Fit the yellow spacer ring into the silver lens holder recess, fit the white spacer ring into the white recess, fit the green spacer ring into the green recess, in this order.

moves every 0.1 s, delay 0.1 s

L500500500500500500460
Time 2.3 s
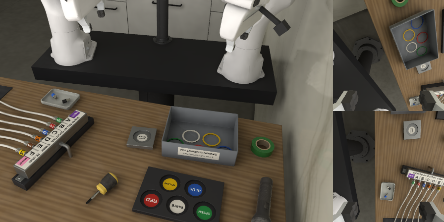C541 R451588436515599495479499402080e443526558 L544597424489599498445492417080e580515537

R496500501 L497505498499502500460
R490500504 L493512494497506501460
R481500507 L488521491495512501500
R472500510 L485526488492517501460
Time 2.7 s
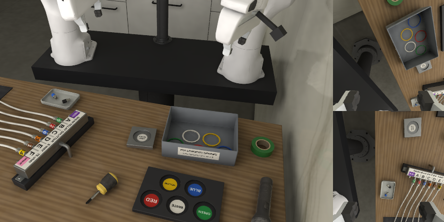C541 R448588438515599495479499402080e442526559 L542600422488599496440489421065e581514535

R463500513 L483530486490521501460
R457500515e500505511 L482532486488524501460
R455500517e502506510 L482531487488523500500
R455501517e501505508 L484527488489519499500
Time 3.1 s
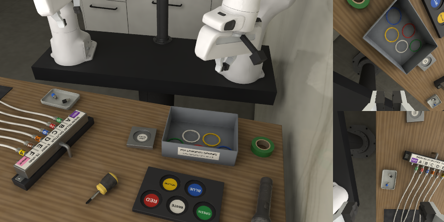C541 R431588444515599495479498402080e441528564 L534614416484598486417479448000e580510522

R457501515e500503505 L487522490492514499500
R461500514e501502503 L490517492494509500500
R470500511 L493512494496505500500
R479500508 L496507497498503500500
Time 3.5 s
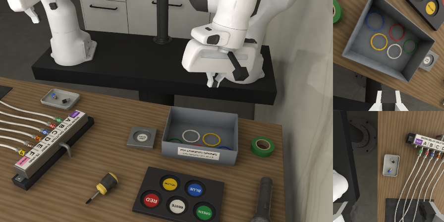C541 R413588450516599495479498402080e441529567 L529622412482596479409475467000e577507508

R488500504 L499503499
hold
L500500500
hold
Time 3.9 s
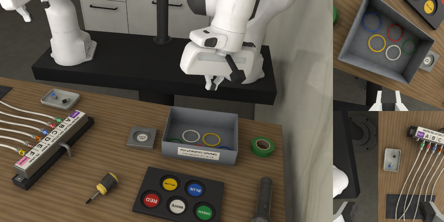C541 R409588452515599495479499402080e441530567 L528624412481596478408475469000e576507505

hold
R499500500 L500511496502500498500
L501524491504500495500
R498500500 L502535487508499491500
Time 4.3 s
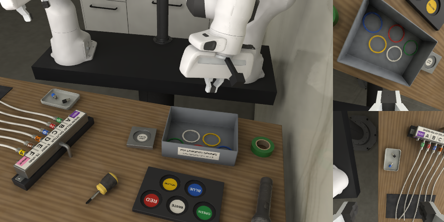C541 R409588452515599495479499402080e442529567 L528627410483597480408478469000e574507503

R497500502 L504540485510499488500
R496500501 L504544484511499487500
R495500501 L503545484511499487500
R495500502 L503539487508500489500
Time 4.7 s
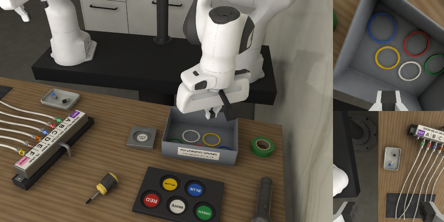C541 R408588452515599495479498402080e442530567 L530645404502600496406500466000e564510481

R494500502 L502532491506500493500
R494499503 L501523496503500496500
R494500502 L500516498
R494500502 L499509500
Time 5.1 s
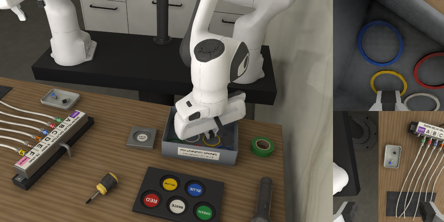C541 R405588453515599495479499402080e442530567 L530658400513599504407513466000e558518464

R494500502 L499504500
R494500502 L495502501500500501500
R495500502 L491501502
R495500502 L490500502500500501500
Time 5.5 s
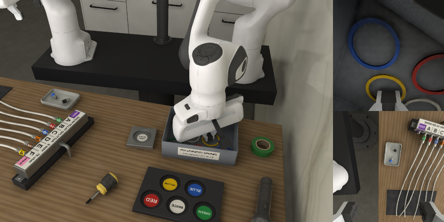C541 R402588454515599495479499402080e441529567 L529660401512599504407512466000e557519462

R495500502 L491500502499500502500
R496500502 L494500501499500503500
R496501501 L495500500499501504500
L495501500498501505500
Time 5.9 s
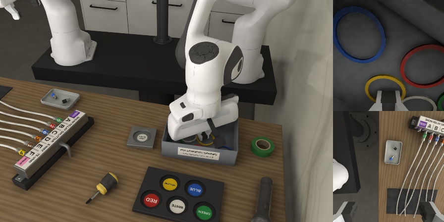C541 R400588455515599495479499402080e441529567 L525660401508600503406509466000e556520462

R499500500 L495501499498501505500
L497501499499500505500
L498501499499500504500
hold
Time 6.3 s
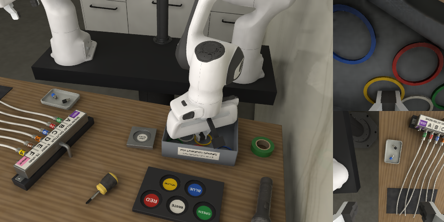C541 R400588455515599495479499402080e441529566 L524661401501600501406501467000e557520461

L499500500
R500500501
hold
L500500500500500500516
hold
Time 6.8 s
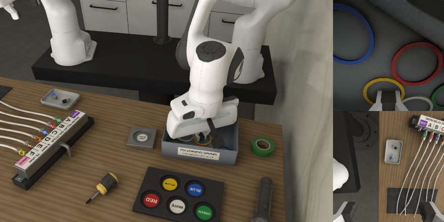C541 R400588455515599495479499402080e441529567 L523661401500600500406500467000e557520461

hold
hold
hold
hold
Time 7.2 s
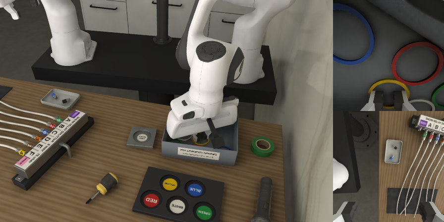C541 R400588455515599495479499402080e441529567 L523661401500600500406500467013e557520461

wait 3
L500489500500502500500
L499478500499505501500
R500500500 L494471500497512502500
L489471500496521503500
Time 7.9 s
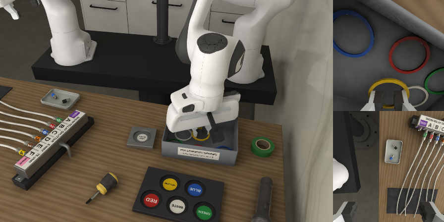C541 R400588455515599495479499402080e441529567 L523654401499600499404499473013e559517465

L482473500495527503500
L476478500493529503500
L472485500492530502500
L472489500492530502500
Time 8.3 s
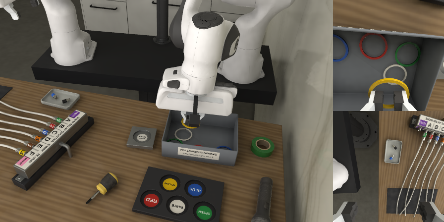C541 R400588455515599495479499402080e441529567 L514643401492599491401493515013e561513473

L472493500492530502500
L471495500491530501500
L470498500489530500500
L470500500489529500500
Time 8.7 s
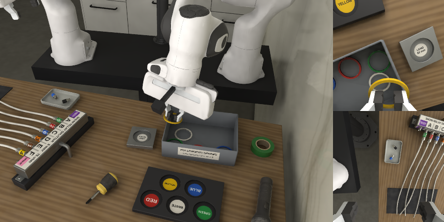C541 R400588455515599495479499402080e441529567 L501640401485597483420498560013e560513474

L469503501489529499500
L468505500488528499500
L471507500489524499500
L476509500491520499500
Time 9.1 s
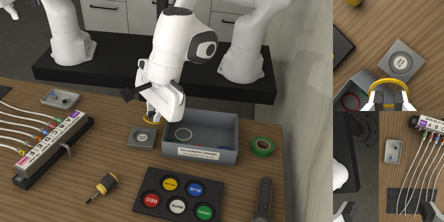C541 R400588455515599495479499402080e441529567 L487642401477594475454512588013e555516468

L481509500494514499500
L487509500496509499500
L494507500497505500500
L498505500498503500500
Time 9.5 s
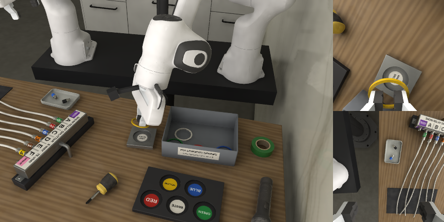C541 R400588455515599495479499402080e441529567 L480646401474592472473521594013e549520465

L500503500
hold
hold
hold
L501506500503500498500
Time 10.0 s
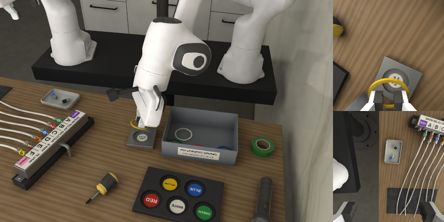C541 R400588455515599495479499402080e441529567 L480647401474592471474522594013e547521464

L501511500505500495500
R500500500 L501515499508500493500
L500515500509500491500
L502514499508499492500
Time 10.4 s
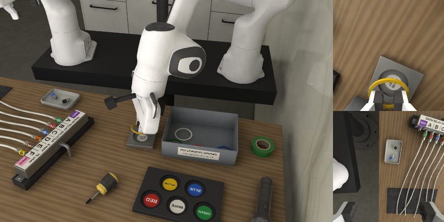C541 R400588455515599495479499402080e441529567 L480652401481596480476515596013e548523460

L501511501506500494500
L500509501504500496500
L500508500
L500506501
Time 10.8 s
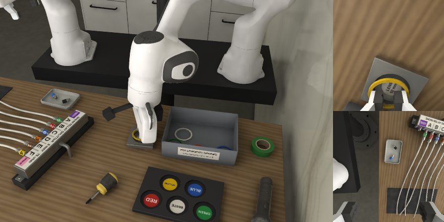C541 R400588455515599495479499402080e441529567 L480657401490599488477510597013e548526456

L502504501500500500500
L502503501
L502502502
L502501502501500499500
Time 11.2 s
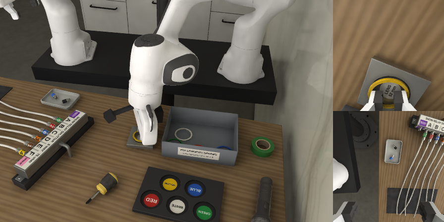C541 R400588455515599495479499402080e441529567 L481659401490599488477509597013e547527455

L502501502502500498500
L501502501503500497500
L501503500504500496500
L500503500506500495500
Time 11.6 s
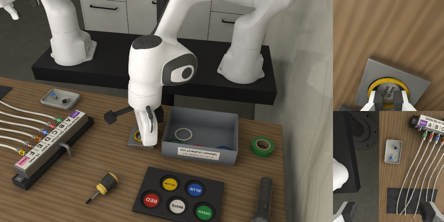C541 R400588455515599495479499402080e441529567 L481659402493599491477507597013e548527455

L500502500507500494500
L499503500505500496500
L499502500502500498500
L500501500
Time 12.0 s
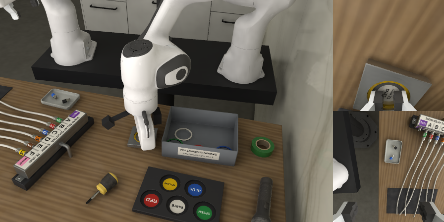C541 R400588455515599495479499402080e441529567 L481660402500600500478500597013e548529453

L500500500
hold
hold
L500500500500500500493
L500500500500500500493
L500500500500500500493
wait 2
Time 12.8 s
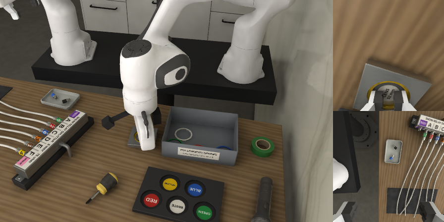C541 R400588455515599495479499402080e441529567 L481660402501600500478500597013e547529453

L500500500500500500495
hold
hold
L500491500499499500500
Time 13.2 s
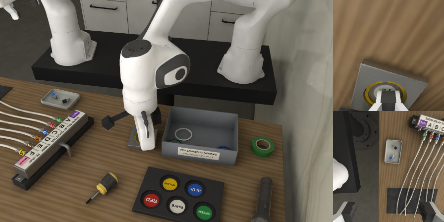C541 R400588455515599495479499402080e441529567 L481660402501600500478500597000e547529453

L501482500
L508473500498496502500
L518470500496491503500
L530470500494488505500
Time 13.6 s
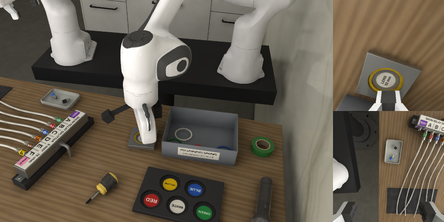C541 R400588455515599496479499402080e441529567 L483653402499600498475502597000e550525457

L536475502494487506500
L540481501495485506500
L539485501495485506500
L539488501494486507500
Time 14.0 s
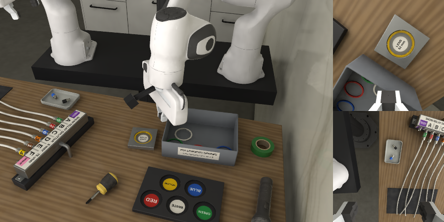C541 R400588455515599496479499402080e441529567 L497642403492599488455507589000e558515471

L540489501494486507500
L540490501495486507500
L539491502496487507500
L537493502497489506500
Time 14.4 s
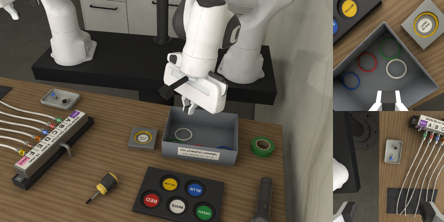C541 R400588455515599496479499402080e441529567 L515636403485596477436508576000e563510483

L534494501497491505500
L528496501498493503500
L520498501499496502500
L513501501499498501500
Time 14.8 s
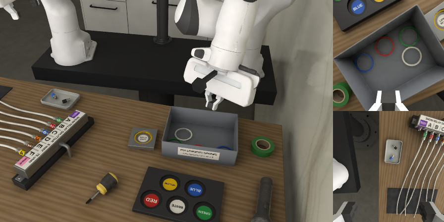C541 R400588455515599495479499402080e441529567 L529633404480593470425505566000e564508491

L507502500
L502501500500499499500
L501501500
hold
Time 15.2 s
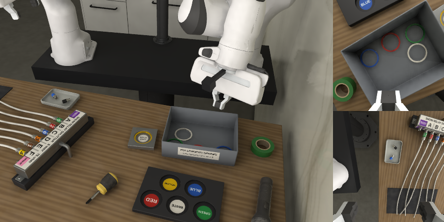C541 R400588455515599495479499402080e441529567 L533633404480593468423505564000e565508491

hold
L491508500504500500500
L481516501508501499500
L475523501512502498500
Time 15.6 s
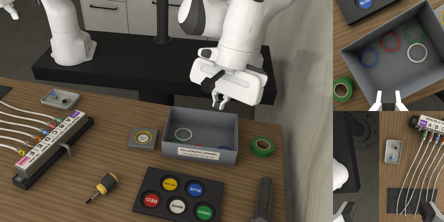C541 R400588455515599495479499402080e441529567 L532635404480593471423504564000e564508490

L472526502515502497500
L471528501517502497500
L472529501518502498500
L475528502515501498500
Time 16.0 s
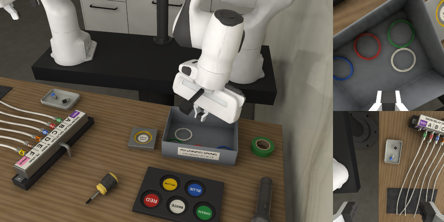C541 R400588455515599495479499402080e441529567 L520646405484598492425493565000e562512476

L481526501511501498500
L489521501506501500500
L496516500503501501500
L499509500
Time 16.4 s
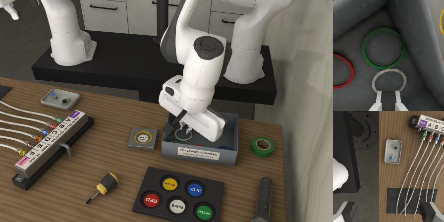C541 R400588455515599495479499402080e441529567 L512657405487599510425484564000e557519463

L500505500
L503502500499500499500
L505501499
L508500497499499499500
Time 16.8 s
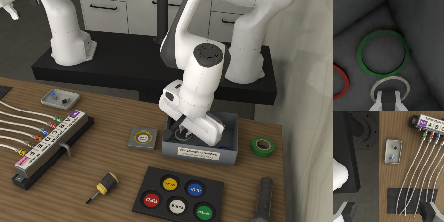C541 R400588455515599495479499402080e441529567 L512660405487599511426484565000e557521460

L511500496499499498500
L512500496499500498500
L511500496499500499500
L512501495499499499500
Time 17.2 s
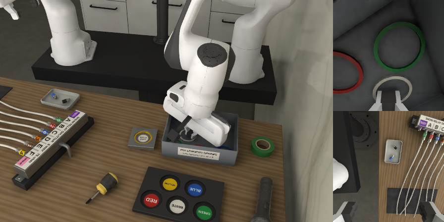C541 R400588455515599495479499402080e441529567 L516660404490599509425486565000e557520461

L511500496498499498500
L508500498498500497500
L505500499497500496500
L504501498496499495500
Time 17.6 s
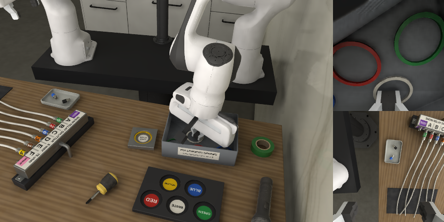C541 R400588455515599495479499402080e441529567 L521660402492599507424490564000e558520461

L504501498496499495500
L503501498497499496500
L502501498498499498500
L501501499499500499500
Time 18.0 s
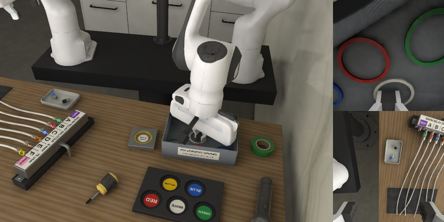C541 R400588455515599495479499402080e441529567 L523661401499600501423498563000e555520462

hold
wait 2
L500500500500500500516
hold
hold
